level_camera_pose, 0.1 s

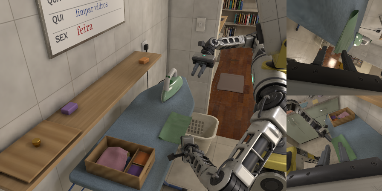R 261 513 1098, -49 51 -71, -82 0 57, 24. L 175 773 867, -7 47 88, -4 -88 47, 44. Base. Camera 1653, -1 50 87, 100 2 0
R565628524451551429418500557024 L544693467493547588496412547044 B500500500

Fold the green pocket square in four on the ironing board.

L543692469493547588497412547044
